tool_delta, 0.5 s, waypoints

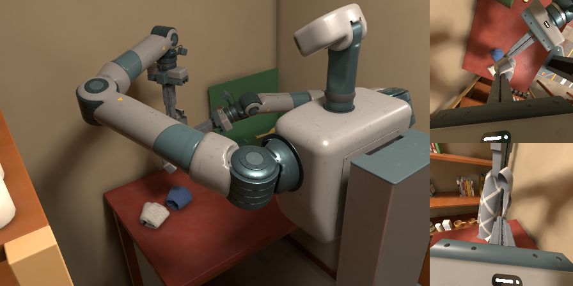R -151 666 1205, -92 37 -14, -16 -1 99, 2. L -192 553 1176, -5 100 1, 90 5 -44, 2. Base. Camera 980, -4 50 86, 100 7 0

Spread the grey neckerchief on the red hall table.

R524506457504491500501 L507506492498503500504 B500500500
